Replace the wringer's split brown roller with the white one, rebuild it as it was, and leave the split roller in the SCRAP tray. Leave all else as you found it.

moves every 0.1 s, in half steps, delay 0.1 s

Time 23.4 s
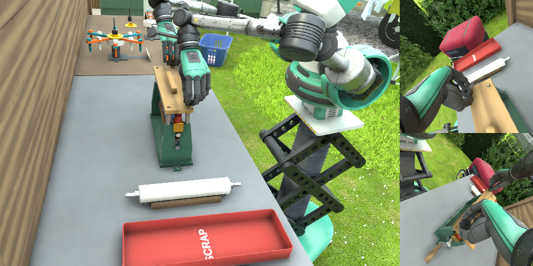C534 R487609529500600500546500411026t515526625i522567626m503567626r488559622l472561609e537577598 L501608456500600499474501596026t514473624i521433625m503432625r488439622l473437610e569554441

R504500499498620500500t500496500i500504500m500504500r500505500l500505500 L503498505500620500500t499504500i500497500m500497500r500496500l500496500e564482417
R501500496498618502500i500505499m500503499r500510500l500509500 L502498502500616500500i500498500m500497500
R499502496498612502500i499503499m501502499r500510500l500510500 L502500502500612500500t500502500i500498500r500497500l500497500
R501500496498608502500i499501500m501500500l500508500 L504500501500608500500t501501500r500492500l500493500e563524419
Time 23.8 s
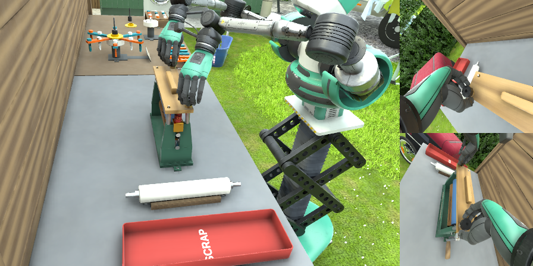C534 R487608529500600501466501406033t514523625i522571626m503572626r488564622l472566609e546574615 L502608457500600499552501585032t514477624i521430626m503429625r488435622l473433610e582550425

R501500496498608500500 L504500501500608498500m501500500r500493500
R501500496498608500500m500499500 L504498499502606498500
R498500498500608500500i500499500e484456456 L502500498502604498500e544548444
R496500499500606500500 L501500496502604500500
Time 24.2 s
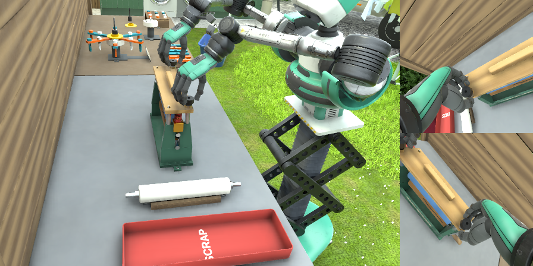C534 R487608528500600500410500456035t514522625i521572626m504572626r487572622l472574609e549568615 L503608458501600499597499524034t514478624i521428626m504428625r488428622l473426610e593557410

R496500499500604500500 L501500496502602500500
R498502502502604500500e470466414 L501502496502602498500e495558483
R496500501502608500500 L501500496500604498500e467574493
R496500501502614498500e474478395 L499502494500614498500
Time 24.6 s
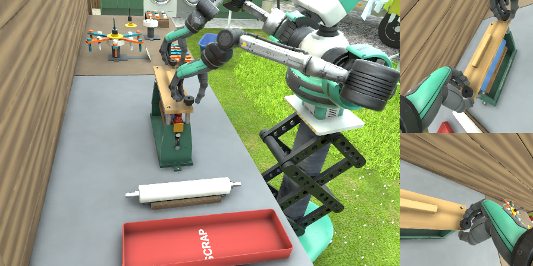C534 R487609528500600499404500528035t514522625i521571625m504572625r487572622l472574609e544561602 L503608458500600499588499453034t514478624i521428626m504428625r488428622l473426610e597567404

R498502502501620496500e485468383 L499504494500620498500e430550535
R500498502500624498500e501456376 L498498498502624498500
R501498504502612500500t501505500i500496500m500496500r500495500l500496500e504474389 L504502501502612498500t501496500i500505500m500504500r500504500l500502500
R500496502502570500500t501506500i500495500m500495500r500494500l500495500 L502498502502572498500t501495500i500506500m500505500r500506500l500503500
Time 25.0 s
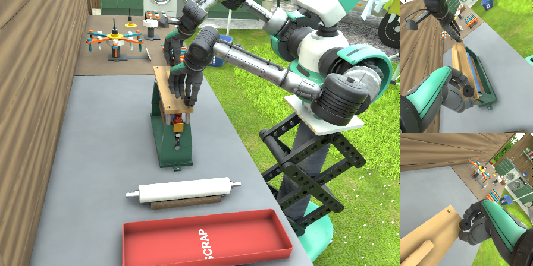C534 R486609528500600499457501590035t514522625i521571625m504572625r487572622l472574609e541554579 L503608456500600499525499403034t514478624i521428626m504428625r488428622l473426610e583578409

R500498502500530500500i500495500m500495500r500494500 L502500502500532498500i500506500m500505500l500503500
R502500502500512500500t500504500i500499500m500495500l500495500 L502498502498512500500t500496501i500502500m500505500r500505500l500504500
R504498501500492500500t501505498i500498499m500500499r500496500l500495500 L502498500498492500500t500499500i500503499m500501500r500506500l500507500
R502500498500444500500t501511497i500496499m500499499e512478541 L502500500498444500500t500493498i500505498m500501499l500507500
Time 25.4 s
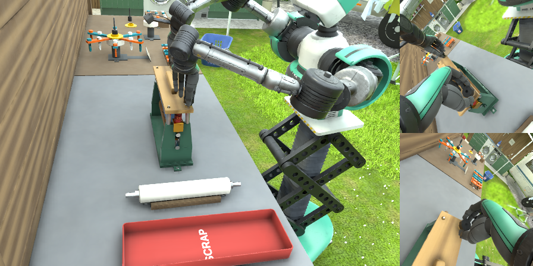C534 R486609528499600500489500599027t515525625i521567626m504567625r488565622l472569609e541554570 L503608457500600500491500400026t515475624i521433626m504433626r488434622l472429610e576578416

R502500498500400500500t501515496i500493498m500498499 L502500500498400500500t501489497i500507498m500501499
R504498499502380500500i500493498m500497499e525474597 L504498503500380500500m500502499e585484436
R506498499502380500500t499513497m500496499 L503498505502380502500t503489497i499508498m500503498
R506498501500384500500t498512497i499492499l500499500 L501498506502384502500t503488497i499509498m500504498
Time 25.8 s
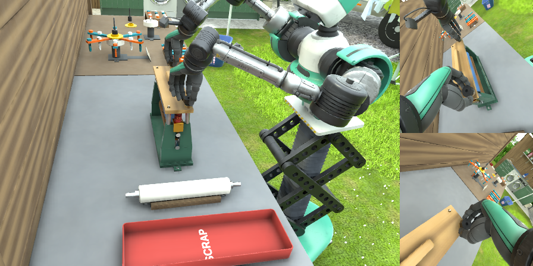C534 R486609528500600500437500578023t517529624i521567625m504567625r488562622l472565609e544550583 L503608456501600498546498411024t514472624i522433625m504433625r488439622l472436610e587577406

R506498501500388500500t497511497i499492498m501495498e528518606 L499498506502388502500
R504498501500388502500 L499498506502390502500t504488497i499510498m500505499r500501500l500502500e516462501
R506498501500388502500 L499498506500390502500t504487497
R504498501500390500500 L499498506500390500500
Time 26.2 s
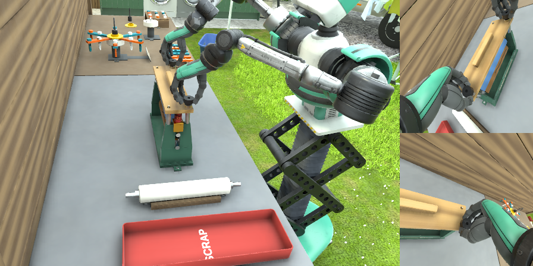C534 R487609528500600501400500509023t516530624i521567625m504568625r488562622l472564609e549553604 L503608457501600500596499471024t514472624i521434625m504434625r488439622l472436610e596571403

R504498503500394500500e513550558 L497498504500392500500e459458541
R504496503498396502500 L497498504500394502500
R502496502498398502500 L497498504498396502500
R500496502500398500500e475572503 L497498504498398500500e439468571
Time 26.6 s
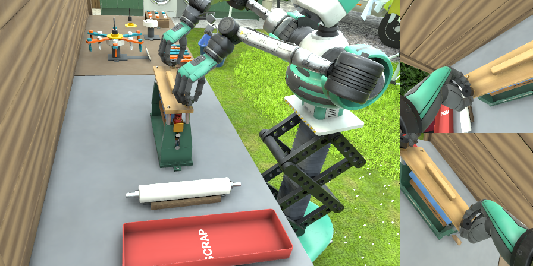C534 R487609528500600501422501438023t514530624i521567625m504569625r488562622l472564609e551563616 L502608457501600501589499545024t513473624i521434626m504434625r488440622l472438610e589563410

R499496504500394500500e461580480 L498498502498394500500
R499496506500386500500 L498500502498386500500e439474592
R497496504500380502500 L500502502498380500500t505486497m500503499e447458610
R495496503500376502500 L500500500498376500500e455456621
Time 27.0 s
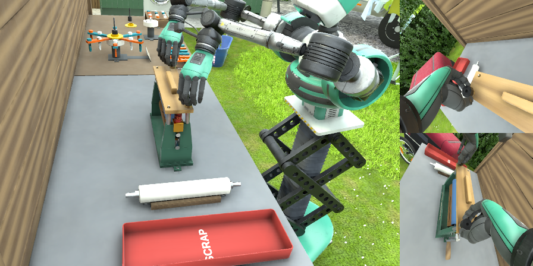C534 R487609529500600501486501401023t515529624i521566625m504568625r488562622l472564609e545576613 L502608457500600500534500594024t513473624i521434626m504434625r488440622l472438610e576558425

R498496502500402500500 L500498500498400500500e467480593
R498496500502448500500 L498498500500448500500
L500500500500484500500
hold
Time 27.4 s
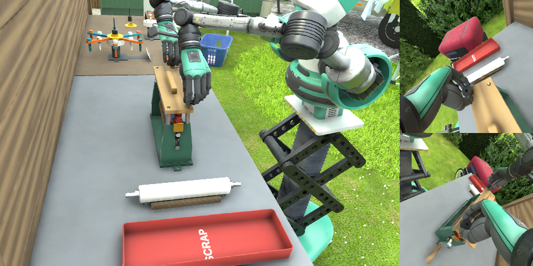C534 R487609529500600499549499413023t516529624i521566625m504567625r488562622l472564609e537577597 L502608457501600500469501595023t515471624i521432626m503433625r488440622l472438610e569553442

hold
hold
R500500500500500500500
hold
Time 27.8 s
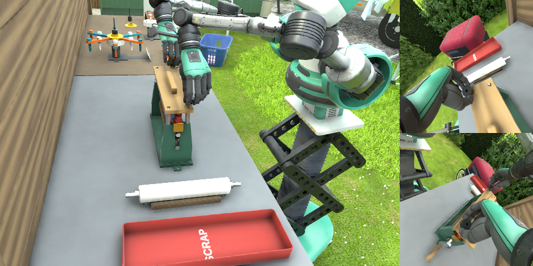C534 R487609529499600500550500413023t516529624i521566625m504567625r488562622l472564609e537577597 L502608457501600499468501595023t515472624i521433626m503433625r488440622l472438610e569553443

hold
hold
R500498500500496500500t499507498i500496499m500497499 L498500498500496500500t502493498i500507498m500502499
R500496500502502500500t500501500i500499500m500499500 L498500498500502502500t500499500i500501500m500501500
R500496498502544500500t500499500i500501500m500501500r500501500l500501500 L498500500500544502500t500501500i500499500m500499500r500499500l500499500
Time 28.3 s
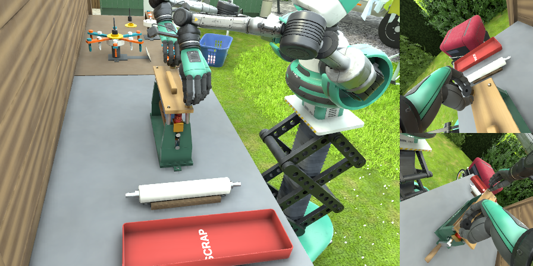C534 R487609529500600500551500414023t516528624i521566625m504567625r488562622l472564609e537577597 L502608457500600499467501594024t515472624i521433626m503433625r488440622l472438610e569553443

R500496498500592500500t500499500i500502500m500502500r500502500l500502500 L498498500500592500500t501501500i500498500m500498500r500498500l500498500
R502498498498616500500t500498500i500502500m500503500r500503500l500503500e550488596 L500498502500616500500t501502500i500498500m500497500r500497500l500497500e558474424
R502500498498620500500t500498500i500502500m500503500r500503500l500503500 L501498504500620500500t500502500i500497500m500497500r500497500l500497500
R503500496498616502500t500497500i499503500r500503500l500503500 L504498503500614500500t500504500i500496500m500496500r500492500l500493500e566498415
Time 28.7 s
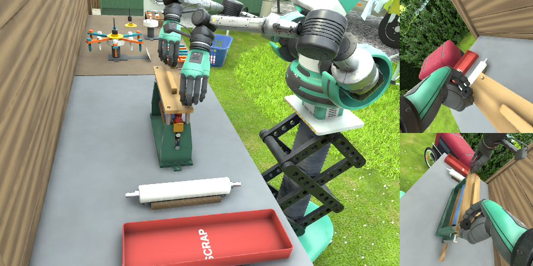C534 R487608529500600501491501400029t516526624i521569625m504571625r487565622l472566609e542576609 L501608457500600499529501596028t515474624i521430626m503431625r488437622l472436610e576550433

R501500496498610502500 L504498501500610500500i500498500m501498500r500491500l500491500
R501500496498608500500t500498500i500501500m500499500r500502500l500502500 L504498499500608500500
R501500496498608500500t500498500m500499500r500506500l500506500e504458489 L502500498500608500500t500501500i500501499e558542424
R499500496498608500500r500505500 L502500498500606500500
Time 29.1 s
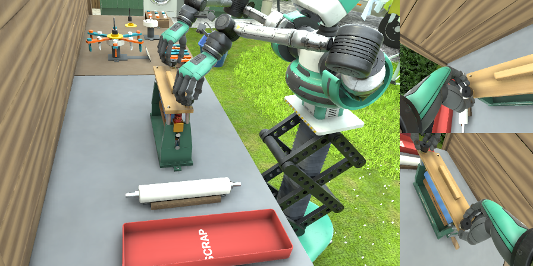C534 R487608528500600501423501437033t516524624i521571625m504572625r487567622l472569609e549571617 L502608457500600499589500546034t515478624i521428626m504428625r488429622l472427610e589552416

R496500497500606500500 L502500498500604500500e541546449
R496500499500606500500 L503500496502604500500
R496500501502604500500e473460421 L501498496502604498500
R498500502502604498500 L499498496500602498500e483566484
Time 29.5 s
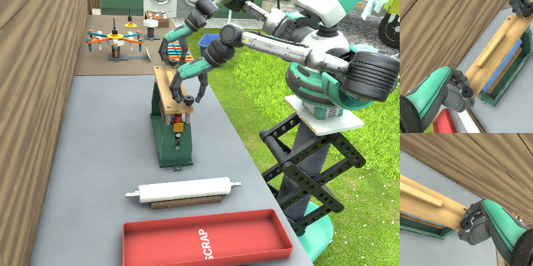C534 R487608528499600499400499506034t516523624i521571625m504571625r487572622l472574609e546563608 L503608457500600498596499473034t515478624i521429625m504428625r488428622l472427610e597561405

R498498502500610498500t499500500e485480442 L499498496500606498500e460580498
R498502502500618498500e475480391 L501504494500614498500
R498502502503624496500e489464373 L499502496502622498500
R500500500503626496500e500466369 L499500496502626498500
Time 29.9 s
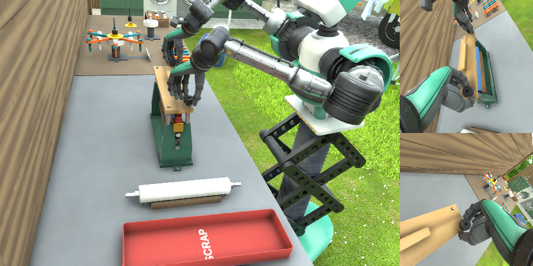C534 R486609528499600499434500575034t515522624i521571625m504571625r487572622l472574609e541557590 L503608457500600498550498413034t515478624i521429625m504428625r488428622l472427610e591575405

R500496500502600500500t500505500i500495500m500495500r500494500l501495500e502486400 L500500498502602498500t500495500i500504500m500505500r500506500l500504500
R500496500500556500500 L502498502500556500500
R502498502500522498500t500505500i500495500m500495500r500494500l500495500 L502498502498522500500t500495500i500501500m500505500r500506500l500504499
R504498503500510498500t500501500i500499500m500499500r500495499l500495500 L502498500498510500500t500496500i500498500m500505500r500503500l500504499
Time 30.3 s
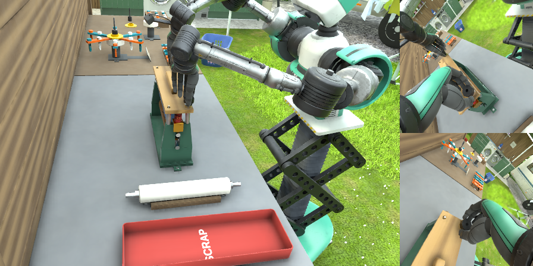C534 R486609528499600500487500599027t515526625i521567625m504567625r487567622l473570609e541553571 L502608456500600500493500400027t515474624i521431625m504432626r488433622l472430610e577577415

R504498499500480500500t501506498i500498499l500495500 L502500498500480500500t500496499i500502500m500501499r500503500l500504500
R503500496500428500500t501512497i500496499m500499499 L502500500500428500500t500491497i500505499m500502498
R504498499500390500500t501515496i500494498m500497498r500499500e521470586 L504498501500390500500t501487496i499508498m500503498
R508496500500380500500t499512497 L505496505500378502500
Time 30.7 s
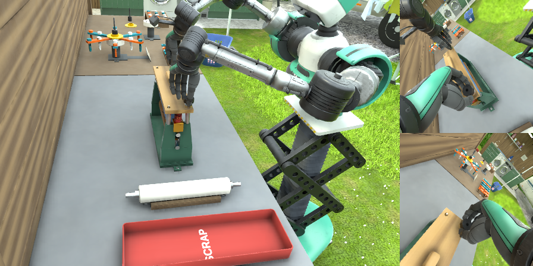C534 R486609528500600500459500591024t517528624i521566625m504567625r487563621l473565609e542552574 L502608456500600499522499403024t514471624i522431625m504433625r488436622l472434609e581577412

R508496502500380500500i499493498m500495498r500499500l500499500 L503496507502380502500i499508498m500504499r500501500l500501500
R506498501500384500500t497510497i499492498e527508608 L500496508502386502500e552468476
R506496501500388502500 L500496508502390502500t503489497e530458494
R506496501500390502500 L501496506502390502500i500506499
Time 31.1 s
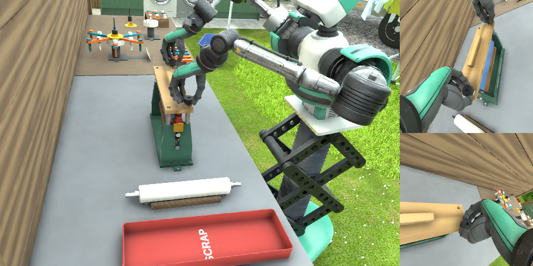C534 R486609527500600501405500531023t517530624i521567625m504568625r487562621l473564609e547551595 L503608456501600499587498451023t514472624i521432625m504435625r488437622l472435609e594573403

R505496503498390500500 L498496508502390502500
R504496503498392500500e518548571 L496496507500392502500
R503496505498394500500 L497496505500394502500t505488497
R501496504498394502500 L495496505500394502500
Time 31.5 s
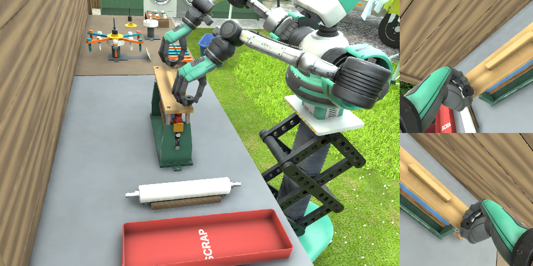C534 R487609528500600501410501456023t515530624i521566625m504568625r487562621l473563609e551559612 L503608457501600500597499525023t513472624i521433625m504434625r488437622l472435609e593566406

R501496504498396502500e487562516 L495496503500396502500e439464567
R499494504500398502500e468574496 L495496503498396502500
R497496504500394500500 L496496501498392502500t506487497m500502500
R497496504500386500500m501493498r500499500 L496498501498384500500e441468598
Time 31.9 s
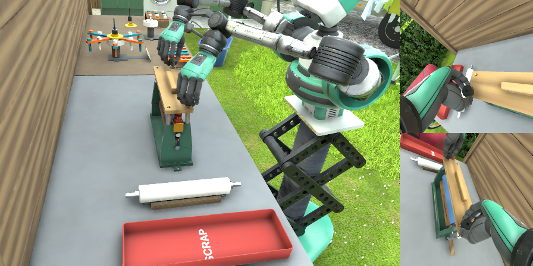C534 R487609528500600501463501407023t515529624i521566625m504568625r487562621l473563609e548571616 L502608457501600500555500584023t513472624i521432625m504434625r488437622l472435609e582559418

R497494504500378500500 L496498499500378500500e450452616
R497494504500378500500t499509498i500494499m500494499 L496496497498378502500t506489498e455470613
R498494502500412500500t500504499i500497499m500498499 L496496497498412502500t502496499i500502499m500501499
R498496500500460500500t500499500i500501500m500500499r500501500 L496498497498458502500t499501500i500501500m500500499
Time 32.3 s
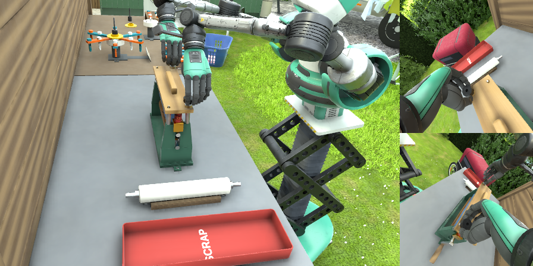C534 R487608529500600500544500410023t515529624i521566625m504568626r487561621l473563609e539577601 L502608457500600499476501597023t514471624i521432625m503434625r488437622l472435609e571553439

R500496498502526500500m500502500r500502500l500501500 L498496498500524502500t500502500i500499500m500499500r500499500l500499500e512486490
R502496498502584500500t499498500i500502500m500502500r500503500l500503500 L498498500500582500500t501502500i500498500m500498500r500497500l500497500
R504498499500614500500t499499500i500502500m500503500r500504500l500504500 L500496502500614500500t501502500i500497500m500498500r500496500l500496500e557468428
R504500499498620502500t500498500i500502500m500503500 L503496505500620500500t500502500i500498500m500498500
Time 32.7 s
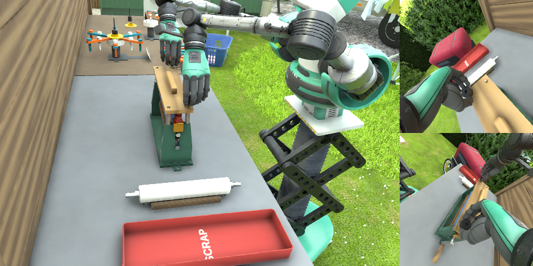C534 R487608529500600501517501401028t515526624i521569625m504570626r487564621l472565609e539577603 L501608457500600499503501600028t513474624i521430625m503432625r488436622l472433609e572551438

R501500496498616502500i499502500l500502500 L504498503500616500500i500501500l500498500
R501502494498612500500i500501500m499500500r500501500 L502500500500612500500i500501500e564514415
R501500494500610500500t500498500m500499500r500502500l500502500 L502500500500608500500
R500500498500608500500r500505500l500506500 L502498500500608500500t501501500m501499500r500497500l500497500
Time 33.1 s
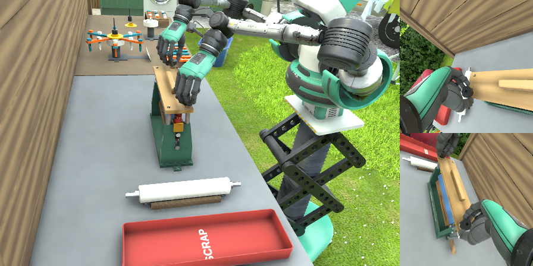C534 R487608528501600501440501420031t515525624i521571625m504572625r487566621l472568609e548573617 L502608457501600499575500566031t513476624i521430625m503430625r488433622l472431609e585550421

R498500498500608502500t500498500r500505500l500506500 L502498500502608500500i500499500r500494500l500495500e555544432
R496500497500606502500i500501500 L502500498502606500500t502502500r500495500
R496500497500606500500 L503500496502604500500
R496500499502604500500e472462425 L501500494500602500500
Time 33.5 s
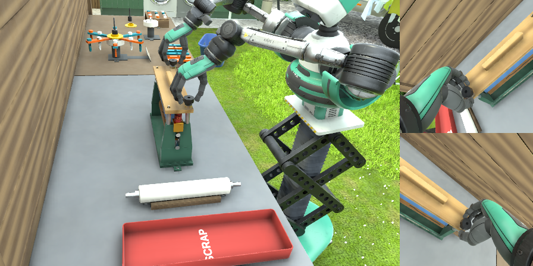C534 R487608528500600500401500484033t515523624i521571625m504571625r487571621l472574609e548566613 L503608458501600499600499495033t514477624i521429625m504429625r488428622l472426609e596558408

R498500502502604500500 L499500496500602500500e489558483
R497500504502608500500 L500500498502606500500e465576493
R497502504500616498500e473480392 L501502496502614498500
R498502502501622496500e488466379 L499502494500620498500e429546539
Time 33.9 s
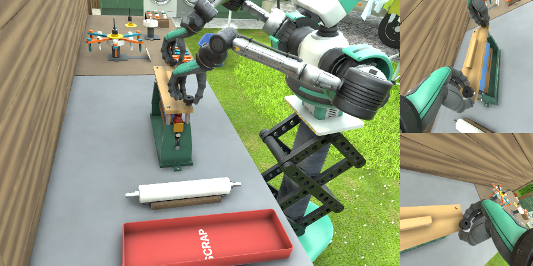C534 R486608528499600499417500556033t515523624i521571625m504571625r487571621l472574609e542559597 L503608457500600498570499429034t515478624i521429625m504429625r488428622l472426609e594571404

R498498502502624498500e502456372 L498496498500624498500
R500498502502608498500t500504500i500496500m500495500r500496500l500496500e505476393 L502502500500610498500t500496500i500504500m500505500r500505500l500504500
R500496502502566500500i500495500l500495500 L502498502502568498500r500506500l500505500
R502498502500528500500m500495500r500496500 L502500502500528498500t500496500i500499500m500505500r500506500
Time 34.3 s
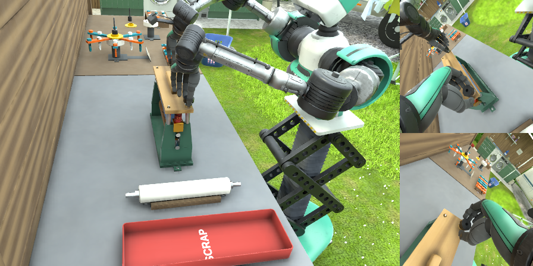C534 R486608528500600500482500598030t515524624i521570625m504569625r487570621l472572609e541553573 L502607456499600499498499400031t515476624i521430625m504431625r488430622l472428609e579577413

R504498503500510500500t500500501i500495500m500500499r500496500l500496500 L502500500498510500500t500496501i500498500m500500499r500504500l500505500
R502498498500488500500t500504499i500499499m500499499r500495500l500495500 L502500498498488500500t500501500i500501500m500501500r500503500l500504500
R502500498500438500500t501511498i500497499m500498499e512478543 L502500500498440500500t500496499i500505499m500502499r500503500l501504500
R502500498500396500500t501513496i500496498m500497499 L502498502500396500500t501491497i499508499m500505499
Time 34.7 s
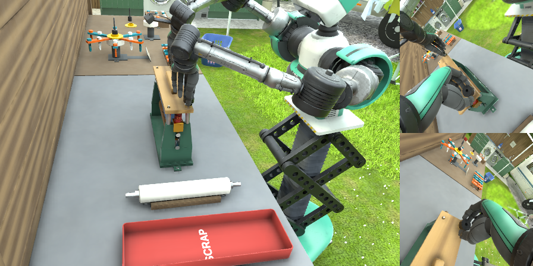C534 R486608528500600500481500598027t515526624i521567625m504567625r487564621l472566609e541554571 L502608456500600499499499400028t515474624i521430625m504432625r488436622l472434610e577577416

R506498499500380500500t500511497i500494499m500496499e525476599 L504496503502380502500t501487496i499508498e585486436
R506498499500380500500t499511497 L503494505502380502500t502489497
R506498499500384500500t498509498i499494499m501495499 L501496506502384502500t502489498i500509498m500505499r500501500l500502500
R506498501500388500500t497510497i499492498m501494498r500499500l500499500e526520603 L499496506502388502500
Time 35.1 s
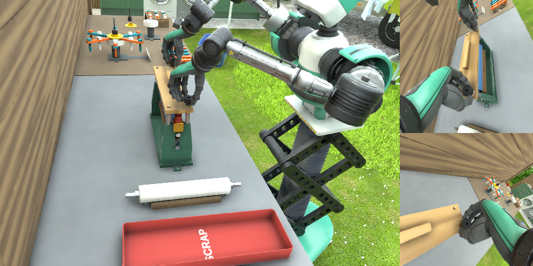C534 R486608528500600500415500552023t517529623i522567625m504567625r487563621l472565609e545550589 L503608456501600498573498432023t514472623i521432625m504434625r488437622l473435609e592575404

R506498501500390502500m501493498 L499496506502390502500
R506498501498390502500 L499496506500390502500t504487497i499506499e492458517
R506498501498392500500 L499496506500392502500
R504498503500394500500e513548556 L497496504499392504500e458454545
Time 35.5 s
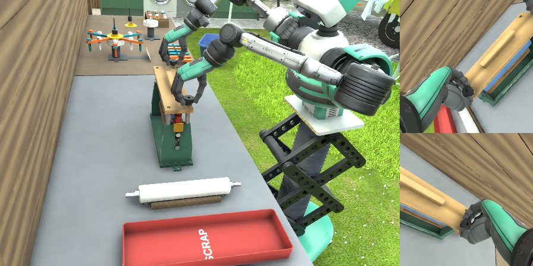C534 R487608528500600501403500477023t516529623i521567625m504568625r487562621l472564609e550556609 L502608457501600499600499503023t513472624i521433625m503435625r488438622l473437609e595568404

R504496503500394500500 L497496504499394504500
R502496502498394500500e490560520 L497496504500394502500
R502496502498394500500e471578500 L496496501500394500500e436470575
R499496504500392500500e459574473 L496496501498390500500
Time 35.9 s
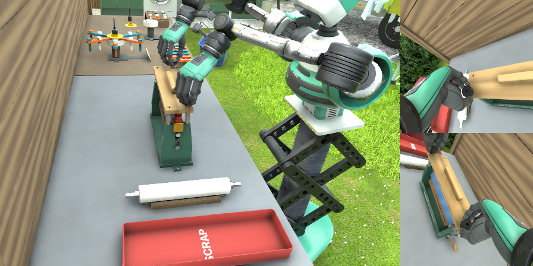C534 R487608528500600501444501417023t515528623i521566625m504568625r487562621l472564609e550566616 L502608457500600500571500570023t513472624i521433625m503435625r488438622l473437609e585561414

R499496506500386500500 L496498501498384500500e439468598
R499496504500380500500 L498500500498378500500e450456614
R497496504500378500500 L498498498498378502500e453472613
R498496502500410500500i500495499 L498496500498410502500e468492579
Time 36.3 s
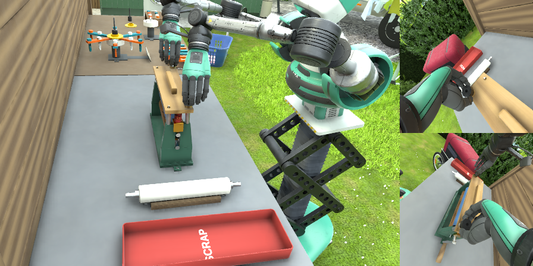C534 R487608529500600501523501403023t515528623i521565625m504567625r487562621l472564609e541577607 L502608457501600500497500600023t513472624i521433626m503435625r488438622l473437609e573554433

R498496500500456500500 L498496500500456500500t506488497i500507498
Le496494518
hold
R500496502
